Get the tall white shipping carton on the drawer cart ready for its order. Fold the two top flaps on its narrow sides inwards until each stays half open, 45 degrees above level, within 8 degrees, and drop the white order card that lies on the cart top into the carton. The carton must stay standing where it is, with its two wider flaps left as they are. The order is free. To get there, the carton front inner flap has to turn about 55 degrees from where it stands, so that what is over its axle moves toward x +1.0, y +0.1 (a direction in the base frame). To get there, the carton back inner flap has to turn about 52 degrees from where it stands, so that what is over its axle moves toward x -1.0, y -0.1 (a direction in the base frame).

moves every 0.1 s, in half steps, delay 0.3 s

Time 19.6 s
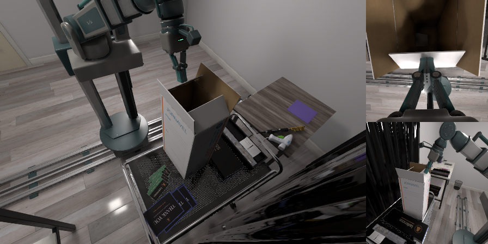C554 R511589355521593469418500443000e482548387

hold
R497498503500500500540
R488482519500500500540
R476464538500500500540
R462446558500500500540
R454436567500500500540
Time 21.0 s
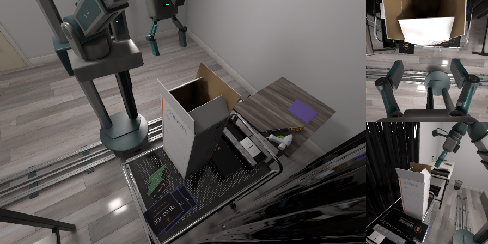C554 R500574370522593469418500443096e472536400

hold
hold
hold
hold
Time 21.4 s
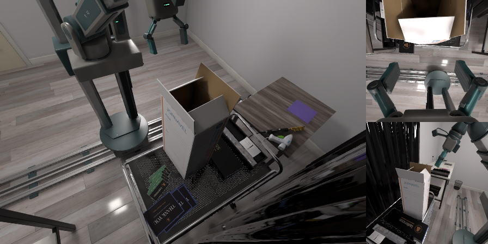C554 R501574370521593470418500443096e473536400

hold
hold
hold
hold
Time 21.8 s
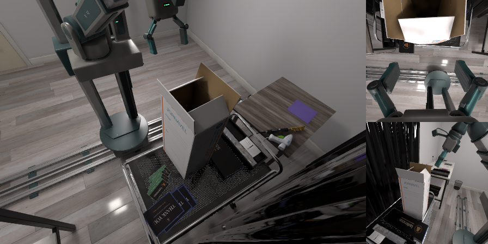C554 R501574370521593470418500443096e473536400

done
